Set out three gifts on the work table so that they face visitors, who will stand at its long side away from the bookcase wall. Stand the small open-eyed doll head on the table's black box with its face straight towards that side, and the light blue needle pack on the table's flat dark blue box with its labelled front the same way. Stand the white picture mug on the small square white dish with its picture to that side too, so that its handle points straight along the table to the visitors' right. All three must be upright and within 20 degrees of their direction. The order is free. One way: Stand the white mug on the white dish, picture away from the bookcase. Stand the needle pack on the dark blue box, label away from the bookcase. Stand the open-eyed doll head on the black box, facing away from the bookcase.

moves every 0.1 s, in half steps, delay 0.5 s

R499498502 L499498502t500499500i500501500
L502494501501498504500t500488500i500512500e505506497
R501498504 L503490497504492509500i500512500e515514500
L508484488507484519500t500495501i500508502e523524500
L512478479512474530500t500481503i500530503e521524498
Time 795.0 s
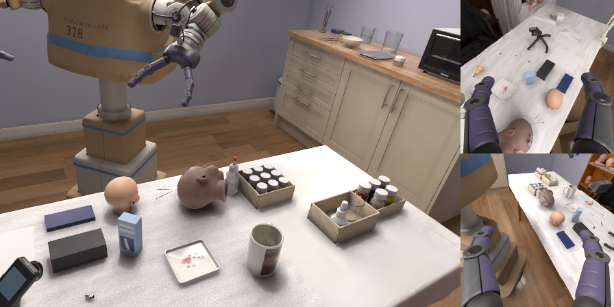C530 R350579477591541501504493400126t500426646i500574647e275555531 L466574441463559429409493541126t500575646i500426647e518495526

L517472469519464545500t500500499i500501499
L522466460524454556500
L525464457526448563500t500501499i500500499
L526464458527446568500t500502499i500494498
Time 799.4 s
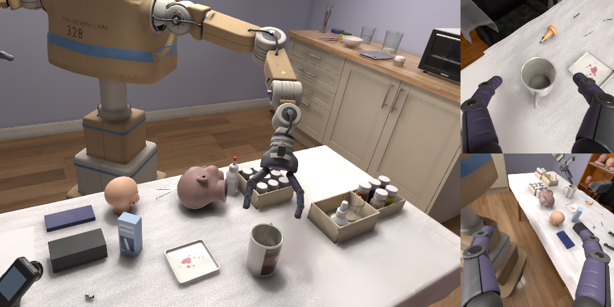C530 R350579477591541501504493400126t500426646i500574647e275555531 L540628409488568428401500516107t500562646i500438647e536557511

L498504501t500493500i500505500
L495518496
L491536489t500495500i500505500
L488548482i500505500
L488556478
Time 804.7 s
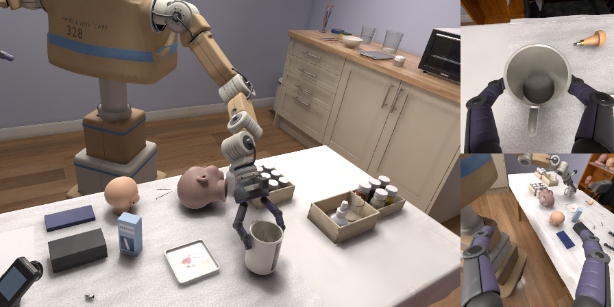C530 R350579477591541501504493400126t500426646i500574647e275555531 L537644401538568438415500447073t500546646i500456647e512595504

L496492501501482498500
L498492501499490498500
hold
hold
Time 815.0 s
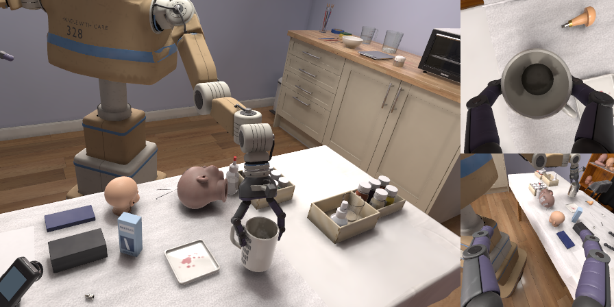C530 R350579476591541501504493400126t500426646i500574647e275555531 L529640397519588457409500459072t500544646i500456647e494593486

L443494503500462500500
L444494501500464500500e475476470
L444494501500464500500
L445496503500464500500
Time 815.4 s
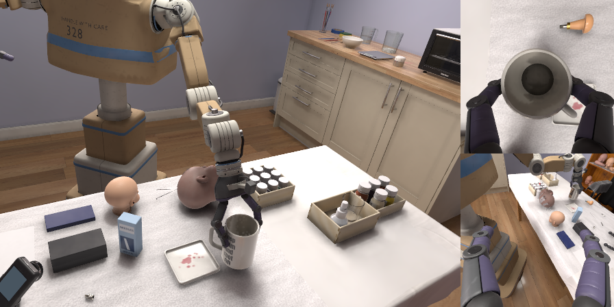C530 R350579477591541501504493400126t500426646i500574647e275555532 L517640397531588464424500435072t500544646i500456647e489595486

L443496503500462500500
L449496502500466500500
L458498503500472500500
L472498505500480500500
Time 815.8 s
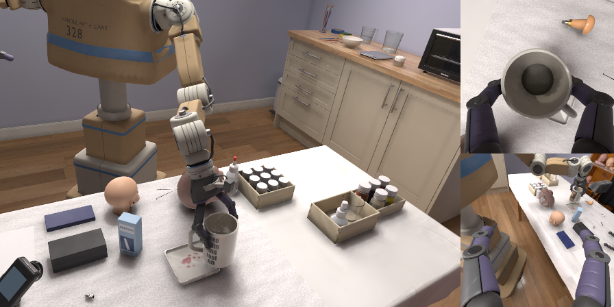C530 R350579477591541501504493400126t500426646i500574647e274556532 L506640397540588474445500416072t500544646i500456647e484592481

L482498505499488502500
hold
L498496506500498500500
hold
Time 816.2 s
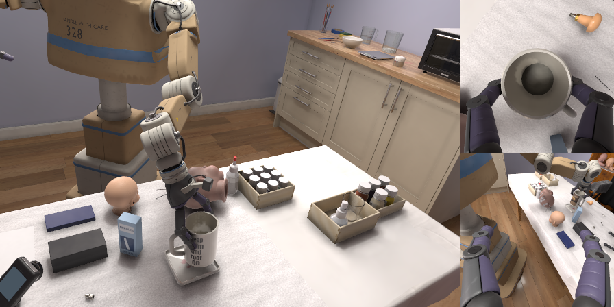C530 R350579476591541501504493400126t500426646i500574647e274555532 L496640397545588484466500406072t500544646i500456647e473584474

hold
hold
hold
L502494507
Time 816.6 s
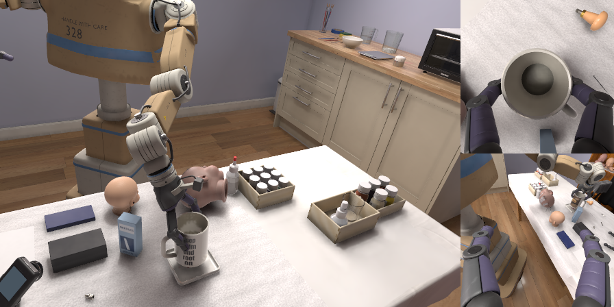C530 R350579477591541501504493400126t500426646i500574647e274556532 L493641397546588487474500404072t500544646i500456647e470581472

hold
L502494507
hold
hold
hold
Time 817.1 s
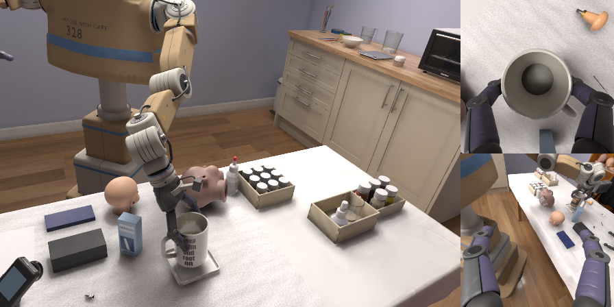C530 R350579477591541501504493400126t500426646i500574647e274556532 L493641397546588487474500404072t500544646i500456647e470581472

L501504504
L501512504
L499516504
L497516503
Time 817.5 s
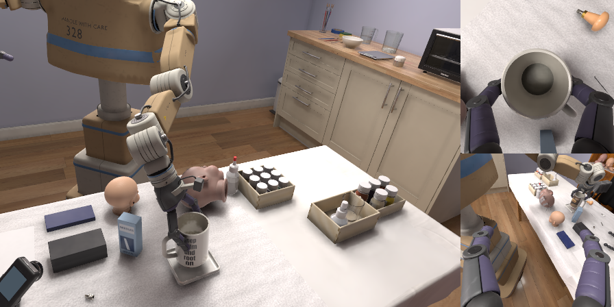C530 R350579477591541501504493400126t500426646i500574647e274556532 L494641397546588487474500404072t500544646i500456647e470581472

L498512506
L500502506
L500498508
hold
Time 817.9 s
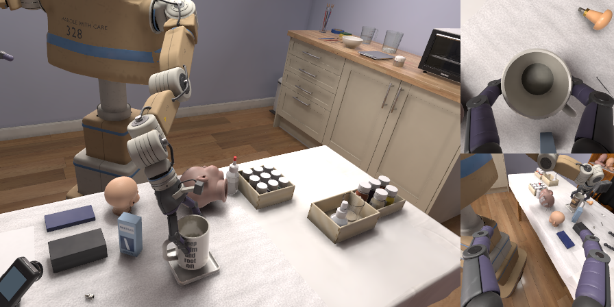C530 R350579477591541501504493400126t500426646i500574647e274556532 L494645397546588488474500404072t500544646i500456647e469580471

hold
Lt500481497i500528495
Lt500499500i500500501
L500494508t500502500i500498500
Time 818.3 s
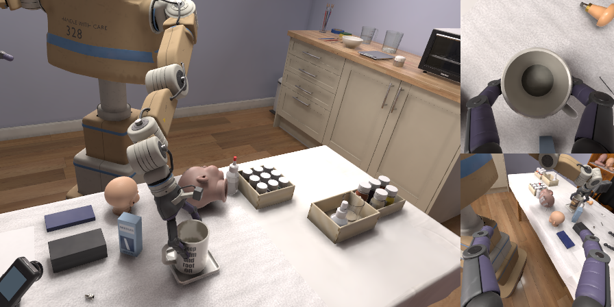C530 R350579477591541501504493400126t500426646i500574647e274556532 L493647397546588487474500404072t500544646i500456647e467578470

L500492508t500504500i500496500
L500486508t500510500i500491500
L496474507t500517499i500485499
L492454508t500512500i500488500e496502501
L487436511t500505500
L480420513i500498500
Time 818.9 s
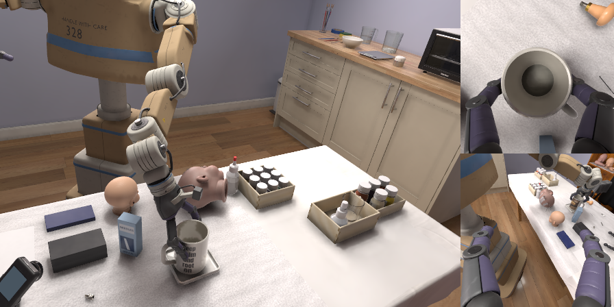C530 R350579477591541501504493400126t500426646i500574647e274556532 L493646397546588488474500404080t500548646i500452647e467578470

L480416513
L485432510
L492454508
L496476505
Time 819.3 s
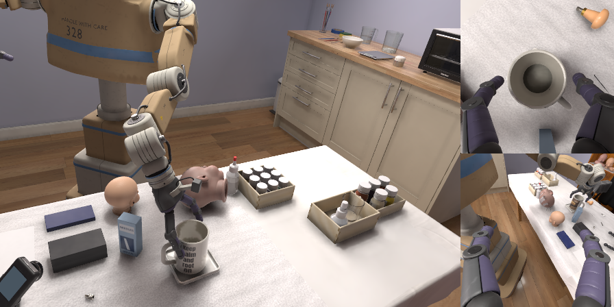C530 R350579477591541501504493400126t500426646i500574647e274556532 L491636398545588487473499404106t500562646i500439647e468581472

hold
hold
hold
R501492502 L501490504
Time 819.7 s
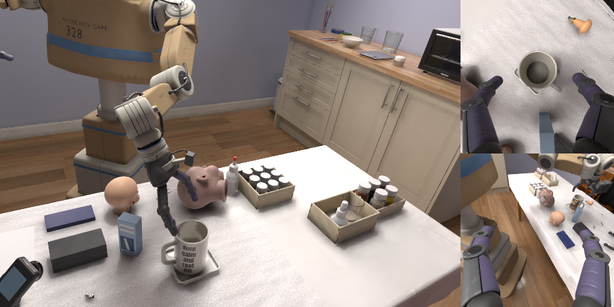C530 R350579477591541501504493400126t500426646i500574647e274556532 L487624399546588487473499404106t500561646i500439647e471579471

R501478502e512494487 L501476504e479468494
R501462504e517486484 L503460505e465442490
R501452504e517474484 L501450504e457426490
R501450504e517470484 L500450506500500500500e455422490
R501456502e516470486 L500454506e457420490
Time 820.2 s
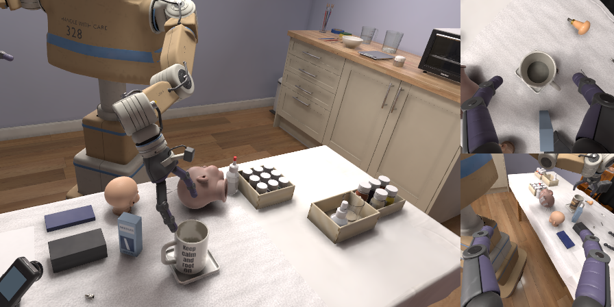C530 R350579476591541501504493400126t500426646i500574647e275555531 L487624399546588487474500404106t500561646i500439647e471578470

R503470503e513472489 L500468506e460424493
Le471444494
hold
hold
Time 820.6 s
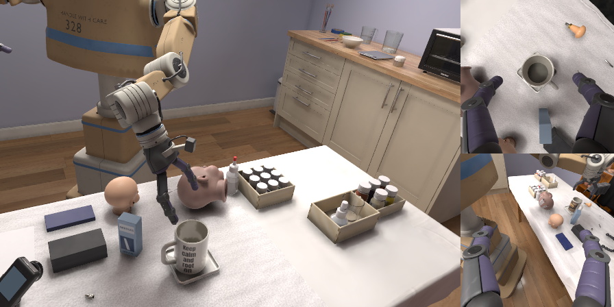C530 R350569477591541501504493400126t500426646i500574647e277551529 L488615399545588487474499404106t500561646i500439647e464565469

hold
hold
L498496508501506502500t500491500i500507500
L492500506505514504500t500487500i500511500
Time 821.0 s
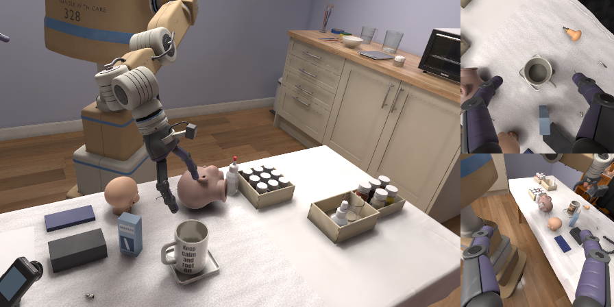C530 R350566477591541501504493400126t500426646i500574647e279548529 L487611399545588487474500404106t500561646i500439647e458554467

L482504505510526507500i500511500
L471506506513538512500t500494500i500509500
L460508508516552517500t500497500i500504500
L452508509520562518500t500505501i500504500
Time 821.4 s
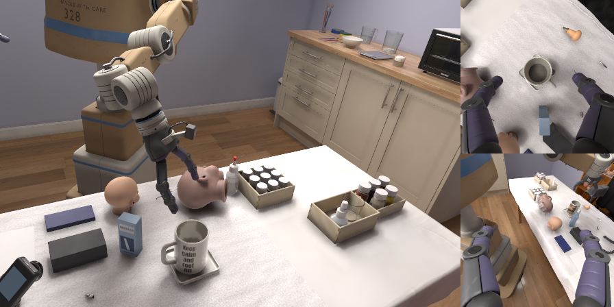C530 R350566476591541501504493400126t500426646i500574647e278548529 L487611399544589487472500404102t500559646i500440647e458554467

L445508512520568518500t500492500i500521498
L442508515518574517500t500498500i500501500
L443508519516578517500t500488499i500513499e509534513
L444508522515578514500t500502499i500491500
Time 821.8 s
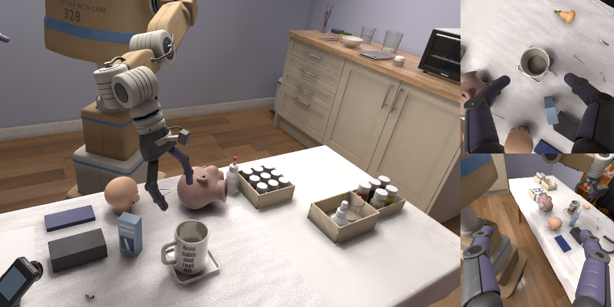C530 R350566476591541501504493400126t500426646i500574647e278548529 L481613399533593485447505416079t500548646i500452647e459558468

L450514521511578511500t500503500
L461518522508574508500
L471520521504564507500
L481520517503552505500
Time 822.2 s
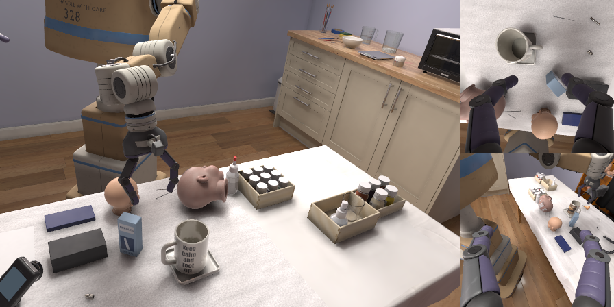C530 R350566476591541501504493400126t500426646i500574647e278548529 L466616401511598486407505463062t500542646i500463646e460564471

L490516512501534502500
L495508509501520502500
L498502506500510500500
L501498504
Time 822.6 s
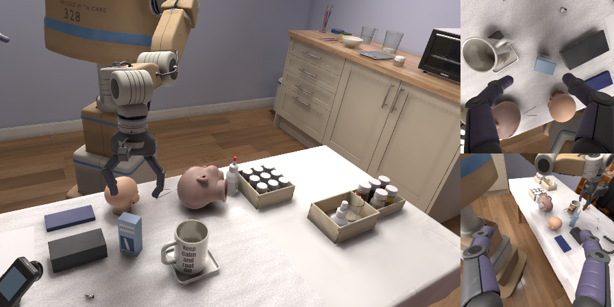C530 R350566477591541501504493400126t500426646i500574647e278548529 L458621405499599489401501514075t500547646i500455646e461571475

hold
hold
hold
hold
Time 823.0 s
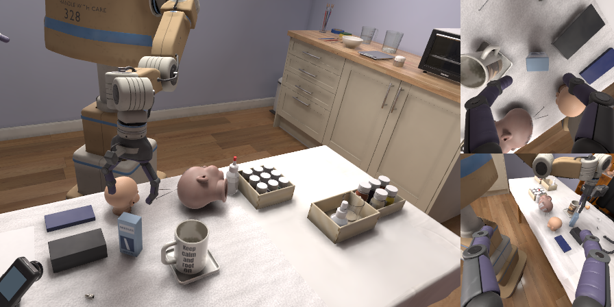C530 R350566476591541501504493400126t500426646i500574647e278548529 L456623406497599490404500527076t500547646i500455646e461574476

hold
L501496502
hold
L501498502
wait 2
L501506502t500495500i500505500
L500522500
L499544498t500495500i500505500
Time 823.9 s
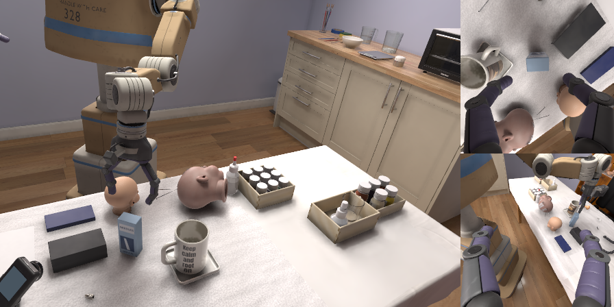C530 R350566476591541501504493400126t500426646i500574647e278548529 L457623406497599490404500527076t500547646i500455646e461574476

L499558496499500502500t500495500i500504500
L499566498t500492499i500512499
L499564498t500498500i500502500
L499554498
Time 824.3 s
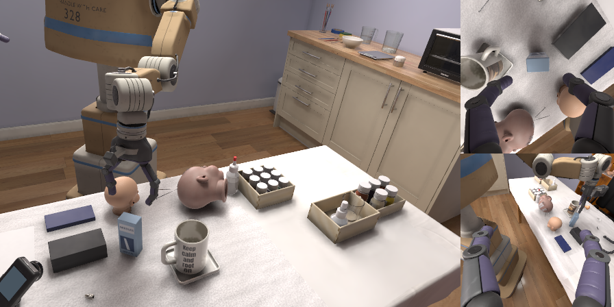C530 R350566477591541501504493400126t500426646i500574647e278548529 L457625406497599490404500527071t500544646i500457646e460574476

L498542499
L499524502
L501510504
L503502505
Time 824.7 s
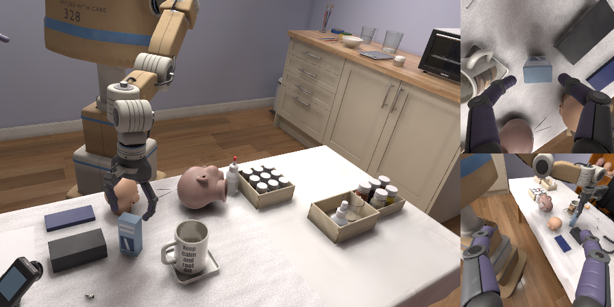C530 R350566476591541501504493400126t500426646i500574647e278548529 L456638404497599490404499527055t500537646i500465646e457572475

hold
hold
hold
hold
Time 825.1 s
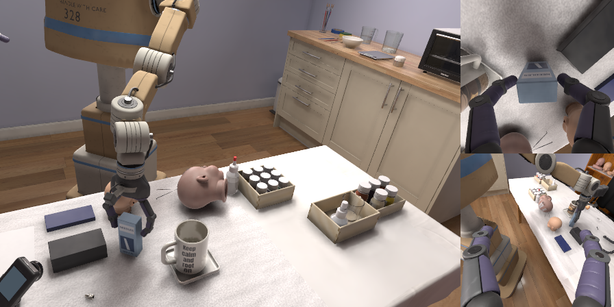C530 R350566476591541501504493400126t500426646i500574647e278548529 L455647403497599490404499527060t500538646i500462646e458569473

hold
L502494509
hold
L502494509
hold
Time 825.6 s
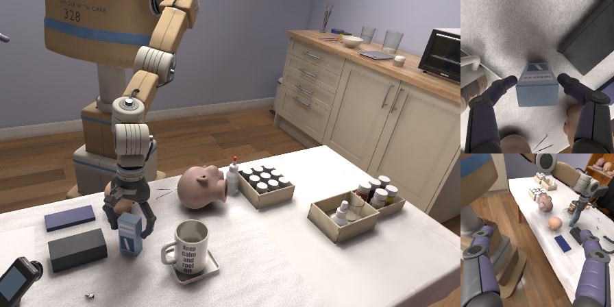C530 R350566476591541501504493400126t500426646i500574647e278548529 L456647403497599490404499527060t500538646i500462646e458568473

hold
Lt500495500i500505500
hold
Lt500495500i500505500
Lt500495500i500505500
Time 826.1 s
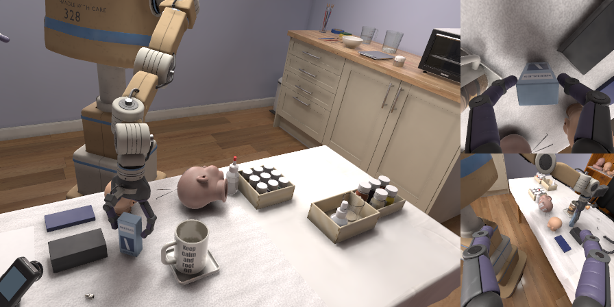C530 R350566476591541501504493400126t500426646i500574647e278548529 L456647403497599490404499527060t500538646i500462646e458570474

Lt500495500i500505500
Lt500495500i500505500
Lt500498500i500502500
Lt500495499i500507499
Lt500492497i500512497
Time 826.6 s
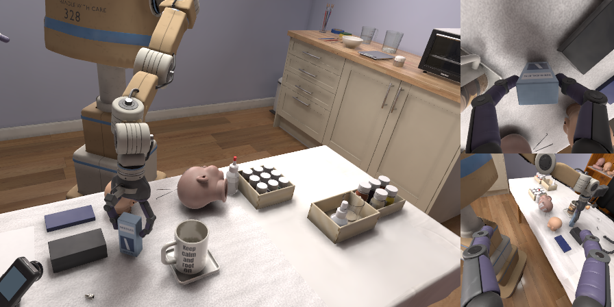C530 R350566476591541501504493400126t500426646i500574647e278548529 L456647403497599490404499527047t500532646i500468646e458570474

Lt500491497i500514496
Lt500490498i500515497
L502490507i500514497
L502482507500502500500
L500472506500508500500
L498464508500516500500
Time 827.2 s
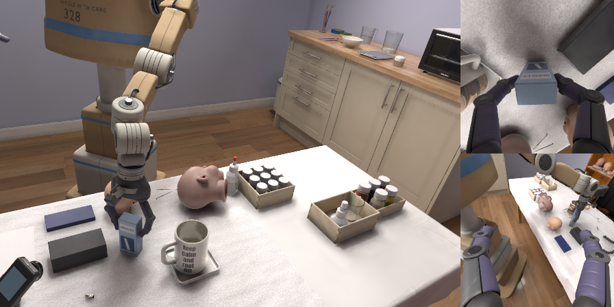C530 R350566476591541501504493400126t500426646i500574647e278548529 L456647403497599490404499527043t500529646i500470646e458570474

L496460507500526500500
L495460509500532500500
L495458509500536500500
L493460509500538500500
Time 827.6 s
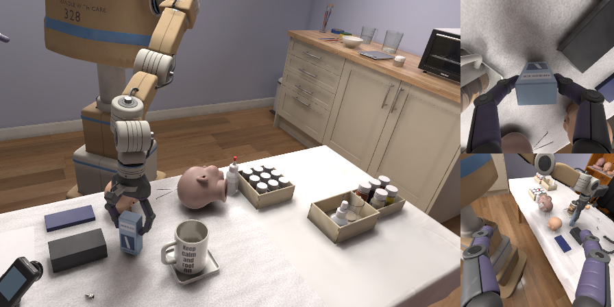C530 R350566476591541501504493400126t500426646i500574647e278548529 L456643403496599490405499531042t500529646i500470646e457571475

L492462508500538500500
L489468511500536500500
L482478514502536501500
L474488518502538501500
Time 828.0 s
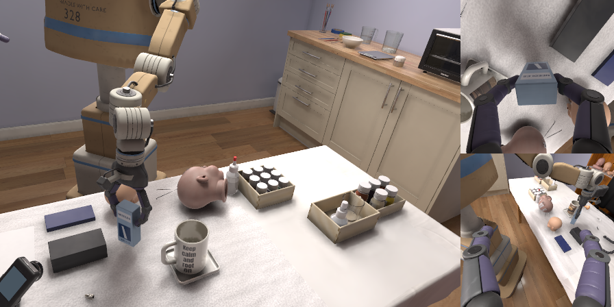C530 R350566477591541501504493400126t500426646i500574647e278548529 L454635404494599491415500553042t500529646i500470646e458574477

L470492519500538500500
L467496522500538500500
L465496519500538500500
L467498520500538500500
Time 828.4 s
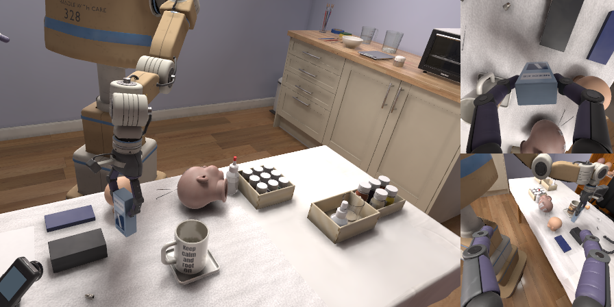C530 R350566477591541501504493400126t500426646i500574647e278548529 L451630406492599493431500572042t500529646i500470646e458575477

L467498520499538502500
L467496520499538502500
L465496521502538501500
L467498520500538500500
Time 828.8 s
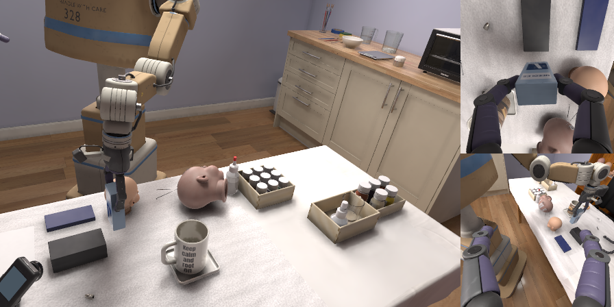C530 R350566477591541501504493400126t500426646i500574647e279548528 L443630410491599496457500590042t500529646i500470646e456577479

L467498520500538500500
L467496520500538500500
L467496520501538502500
L467498520501536502500
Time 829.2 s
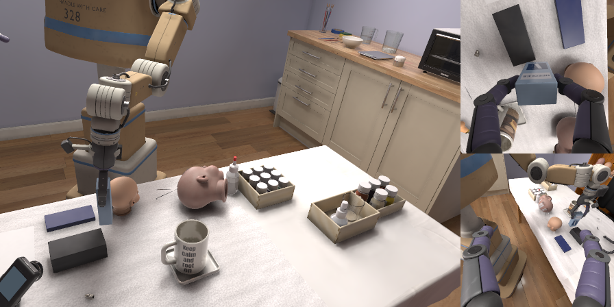C530 R350566477591541501504493400126t500426646i500574647e279548528 L436630413490599499481499598042t500529646i500470646e453579481

L467496520500536500500
L467496520500538500500
L467498520500538500500
L467498520499538502500
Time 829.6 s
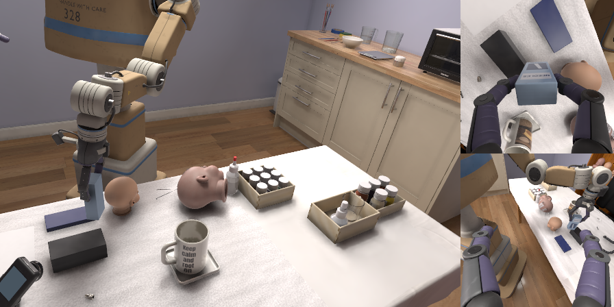C530 R350566477591541501504493400126t500426646i500574647e279548528 L429630417489599502510499600042t500529646i500470646e450579482

L467496520499538502500
L470496519500538500500
L470500519500536500500
L472506517500536500500
